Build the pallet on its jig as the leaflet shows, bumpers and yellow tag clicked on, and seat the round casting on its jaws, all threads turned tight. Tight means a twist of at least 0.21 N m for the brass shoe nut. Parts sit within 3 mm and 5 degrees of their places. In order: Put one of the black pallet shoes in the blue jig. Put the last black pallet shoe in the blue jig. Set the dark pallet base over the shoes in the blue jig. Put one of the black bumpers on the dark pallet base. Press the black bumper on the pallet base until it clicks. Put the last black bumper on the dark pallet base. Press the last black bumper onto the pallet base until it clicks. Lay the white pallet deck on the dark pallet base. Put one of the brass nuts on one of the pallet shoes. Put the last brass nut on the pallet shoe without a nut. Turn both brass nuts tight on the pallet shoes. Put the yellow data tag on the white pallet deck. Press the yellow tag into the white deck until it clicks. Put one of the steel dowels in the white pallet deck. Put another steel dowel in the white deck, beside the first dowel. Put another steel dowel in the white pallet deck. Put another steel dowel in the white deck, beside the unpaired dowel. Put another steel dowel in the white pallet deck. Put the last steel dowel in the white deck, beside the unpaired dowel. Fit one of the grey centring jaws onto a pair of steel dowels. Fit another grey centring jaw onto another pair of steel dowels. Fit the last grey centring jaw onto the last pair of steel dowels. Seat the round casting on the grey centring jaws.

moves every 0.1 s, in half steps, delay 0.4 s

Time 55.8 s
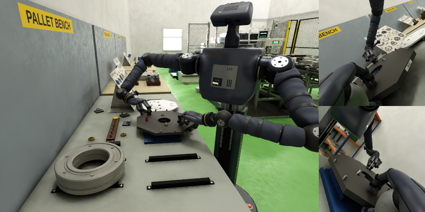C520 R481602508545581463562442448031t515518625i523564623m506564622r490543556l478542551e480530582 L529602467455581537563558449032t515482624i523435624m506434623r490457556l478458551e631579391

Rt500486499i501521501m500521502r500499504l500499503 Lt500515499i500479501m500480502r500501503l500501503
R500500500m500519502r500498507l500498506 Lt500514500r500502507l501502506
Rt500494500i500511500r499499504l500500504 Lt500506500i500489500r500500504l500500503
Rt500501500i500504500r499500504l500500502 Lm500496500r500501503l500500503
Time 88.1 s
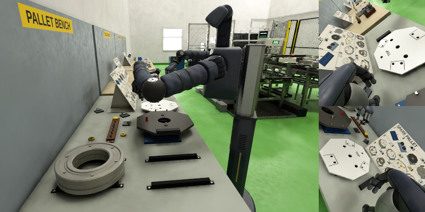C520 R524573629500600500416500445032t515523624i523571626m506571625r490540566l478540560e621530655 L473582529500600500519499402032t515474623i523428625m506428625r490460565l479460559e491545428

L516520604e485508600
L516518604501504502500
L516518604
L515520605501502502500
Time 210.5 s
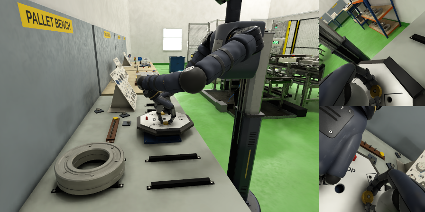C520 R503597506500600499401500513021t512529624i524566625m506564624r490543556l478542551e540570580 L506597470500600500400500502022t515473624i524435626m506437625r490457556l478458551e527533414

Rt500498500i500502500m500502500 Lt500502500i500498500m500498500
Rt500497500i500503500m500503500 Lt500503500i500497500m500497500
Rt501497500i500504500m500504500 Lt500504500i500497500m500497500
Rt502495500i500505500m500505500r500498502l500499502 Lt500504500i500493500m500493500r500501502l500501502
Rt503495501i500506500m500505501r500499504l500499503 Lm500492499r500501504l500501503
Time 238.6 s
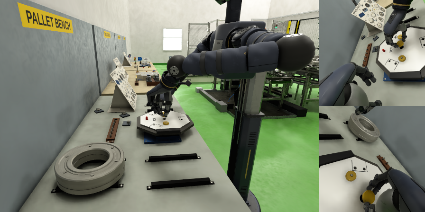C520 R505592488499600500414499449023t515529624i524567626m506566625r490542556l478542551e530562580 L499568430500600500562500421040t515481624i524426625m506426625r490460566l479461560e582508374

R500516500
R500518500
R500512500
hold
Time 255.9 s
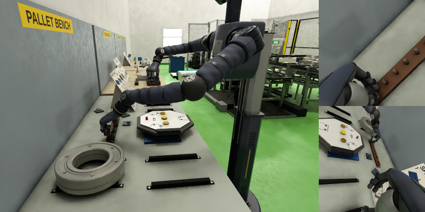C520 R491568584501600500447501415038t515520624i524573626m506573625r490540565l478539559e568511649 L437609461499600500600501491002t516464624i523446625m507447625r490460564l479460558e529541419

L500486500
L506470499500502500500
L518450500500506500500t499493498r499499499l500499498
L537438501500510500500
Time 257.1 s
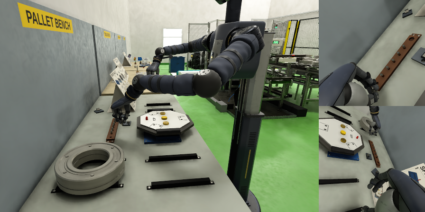C520 R491568584501600500447501415038t515520624i524573626m506573625r490540565l478539559e567511649 L455590462499600499596500473001t515463624i523447625m506448626r490458557l478459552e538533401

L605496506501528497500e550474462
L588514504501522497500
L563534503501516497500
L538542503499510498500t500493498i499504499
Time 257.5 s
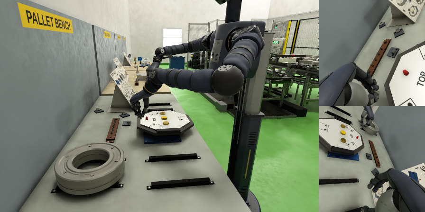C520 R491568584501600500447501415038t515520624i524573626m506573625r490540565l478539559e567511649 L478583464499600498587500451001t515463624i524447625m506448626r490457556l478459551e550528389

L516534501t499494498i499503499m500503498
L504522500
L500510500r500500501l501500501
Lt500494498
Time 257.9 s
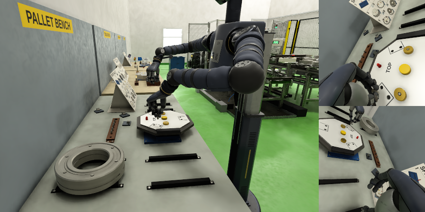C520 R491568584501600500447501415038t515520624i524573626m506573625r490540565l478539559e568511649 L497586465499600499578500437001t515463624i524447625m506448626r490457556l478459551e559525383

hold
hold
L500500500503502501500
L500502500505502502500
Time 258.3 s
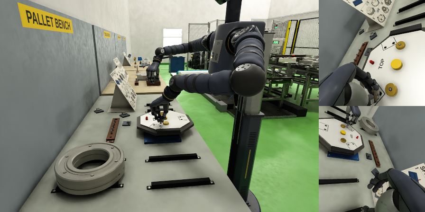C520 R491568584501600500447501415038t515520624i524573626m506573625r490540565l478539559e568511649 L499591465500600498577499436002t515464624i523447625m507447625r490457556l478459551e560527384

L499504498506500503500
L499504498507500505500
L501508497505500504500
L500514500502500504500
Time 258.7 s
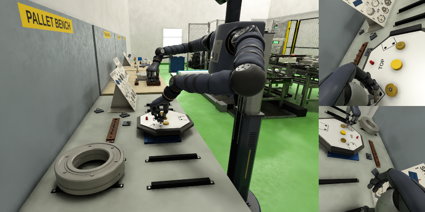C520 R491568584501600500447501415038t515520624i524573626m506573625r490540565l478539559e568511649 L499591465500600499577500436002t515464624i523447625m507447625r490457557l479459552e561527383

L500516500
L500516500
L500510500
L500504500
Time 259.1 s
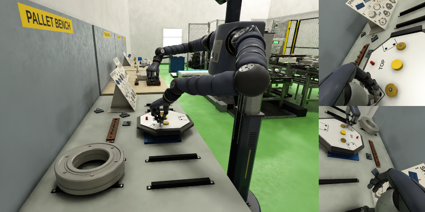C520 R491568584501600500447501415038t515520624i524573626m506573625r490540565l478539559e568511649 L499592465497600503576505436002t515464624i523447625m507447625r490457557l479459552e563527383

hold
hold
Lt501495499i500502499m499503499
Lt500498500i500501500m500501500
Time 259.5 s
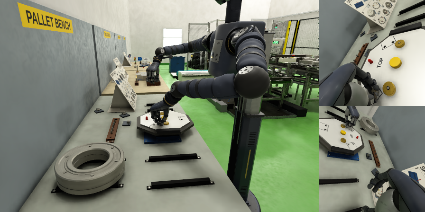C520 R491568584501600500447501415038t515520624i524573626m506573625r490540565l478539559e568511649 L499596465496600503576505436002t515464624i523447625m507447625r490457557l479459552e563529383

Lt500501500i500499500m500499500
Lt500502500i500498500m501498500
Lt500503500i500496500m500496500
Lt500504500i500495500m500495500
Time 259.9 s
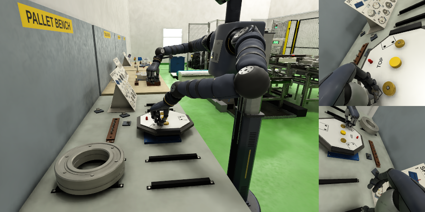C520 R491568584501600500447501415038t515520624i524573626m506573625r490540565l478539559e568511649 L499596465496600503576505436002t515464624i524447625m507447625r490457557l479459552e563529383

Lt500508500i500489500m500488500r500501502l500500502
Lt500505500i500491500m500491500r500503504l500501503
Lt500502500i500494500r500501503l500501503
Lr500500502l500501502
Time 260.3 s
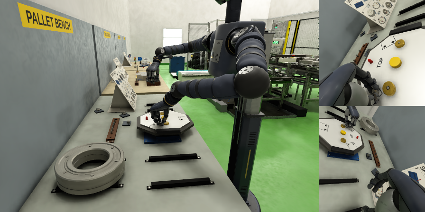C520 R491568584501600500447501415038t515520624i524573626m506573625r490540565l478539559e568511649 L499596465496600503576505436006t515466624i524445625m507445626r490457557l479459552e563529383

Lr500500502l501502503
Ll501502503
Lr500500502l500501504
Lr500500502l500500502
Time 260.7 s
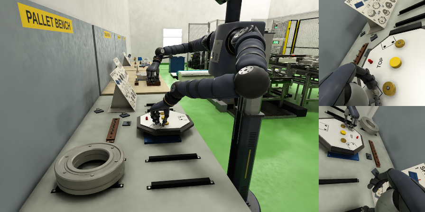C520 R491568584501600500447501415038t515520624i524573626m506573625r490540565l478539559e568511649 L499596465496600503576505436022t515472624i524435625m507435626r490459561l478460555e563529383

Lr500500502
Lr500500502
L500492500r500500502
L498480501t500502500i500499500m499499500
L483466502500496500500r500501501
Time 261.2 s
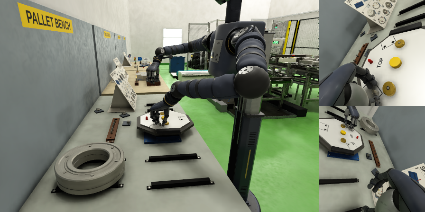C520 R491568584501600500447501415038t515520624i524573626m506573625r490540565l478539559e568511649 L499596465496600503576505436022t515471624i524435625m507435626r490459564l479461559e563529383

L463460503499490498500i500499500
L434472508501484497500
L408488510501478497500
L397502511499472498500e434522546
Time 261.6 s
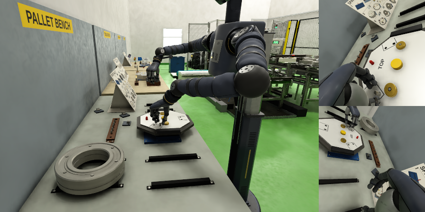C520 R491568584501600500447501415038t515520624i524573626m506573625r490540565l478539559e568511649 L498593465496600503577505436023t515472624i524434625m506434626r490459566l479461559e563528383

L393512511499468498500e434522550
L393518511499466498500
L395520510496464497500
L396522509497464499500
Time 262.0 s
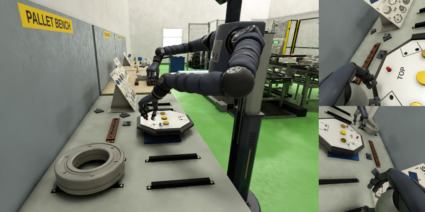C520 R491568584501600500447501415038t515520624i524573626m506573625r490540565l478539559e568511649 L482588466497600503585504447025t514473624i524434626m506434626r490460566l479461559e555530387

L396524509497468499500
L405522509497474499500
L419520509498480501500
L442516506498486501500e466498552
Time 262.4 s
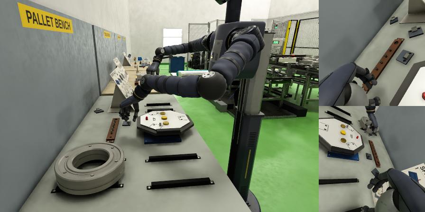C520 R491568584501600500447501415038t515520624i524573626m506573625r490540565l478539559e568511649 L459592468500600502596501471025t514473624i524434626m506434626r490460566l479461559e540535400

L462510502499492503500
L481504499
L495502498
hold
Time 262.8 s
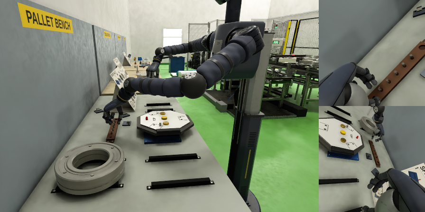C520 R491568585501600500447501415038t515520624i524573626m506573625r490540565l478539559e568511649 L440597470501600501599499488025t514473624i524434626m506434626r490460566l479461559e528538416

hold
hold
L502508499
L502518499499498498500
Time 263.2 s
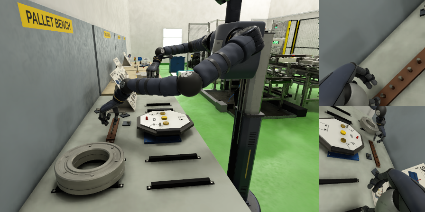C520 R491568584501600500447501415038t515520624i524573626m506573625r490540565l478539559e568511649 L436598470500600501600500491025t514473624i524434626m506434626r490460566l479461559e525538421

L502530499
L500538500
L500538500
L500532500
L502522499
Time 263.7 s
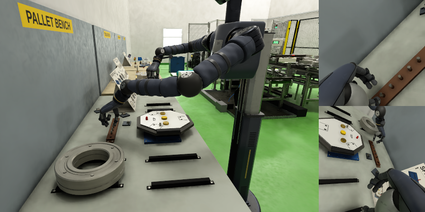C520 R491568584501600500447501415038t515520624i524573626m506573625r490540565l478539559e568511649 L436599470500600500600500491025t514473624i524434626m506434626r490460566l479461559e525538421

L502512499
L500504500
hold
hold
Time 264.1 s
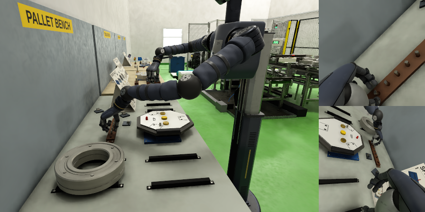C520 R491568584501600500447501415038t515520624i524573626m506573625r490540565l478539559e568511649 L436607470501600500600499492025t514473624i524434626m506434626r490460566l479461559e526542424

Lt501496500i500505500m500505500
Lt501495500m500506500
Lt500495500i500506500m500506500
Lt500496500i500506500m500506499
Lt500496500i500506500m500506500
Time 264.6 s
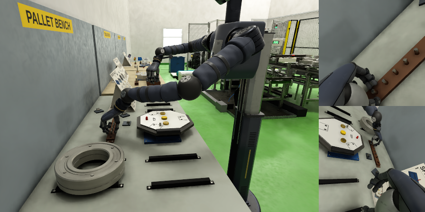C520 R491568584501600500447501415038t515520624i524573626m506573625r490540565l478539559e568511649 L436609470501600500600499492025t514473624i524434626m506434626r490460566l479461559e526542425

L500500500t500496500i500506500m500506500
Lt500496500i500506500m500505500
Lt500496500i500506499m500505499
Lt500499499i499502499m500501499
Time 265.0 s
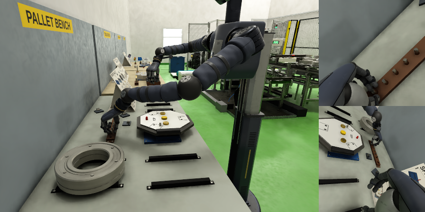C520 R491568584501600500447501415038t515520624i524573626m506573625r490540565l478539559e568511649 L436609470501600500600499492013t515468624i524440626m506441626r490460566l479461559e526542425

Lt500495498i499502499m500503498r500500499
Lt501491497i499502499m500504498r500500497l501500497
Lt500493498m500503498
Lr500500497
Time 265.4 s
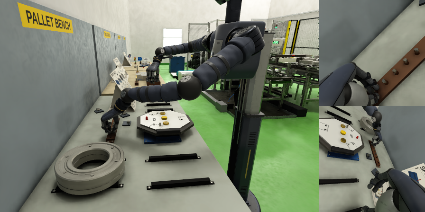C520 R491568584501600500447501415038t515520624i524573626m506573625r490540565l478539559e568511649 L436609470501600500600499492003t515465625i524447626m506446626r490460566l479461559e526542425

Lr500500497l500500497
Lm500504499r500500497
L500498500r500500497
L500490500l500499499
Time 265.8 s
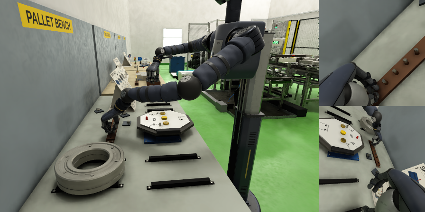C520 R491568584501600500447501415038t515520624i524573626m506573625r490540565l478539559e568511649 L436609470501600500600499492001t516463624i524447625m506447625r490460564l479461557e526542425

L502478499
L511458499500506500500r499499498l500499499
L524442499500516500500
L548436497501528502500e520468435
